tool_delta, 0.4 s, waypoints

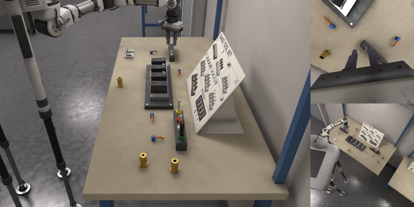R 88 628 1483, 0 100 0, -83 0 56, 31. Base. Camera 1610, 0 57 82, 100 0 0

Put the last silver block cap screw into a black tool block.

R476511532500500492500 B500500500
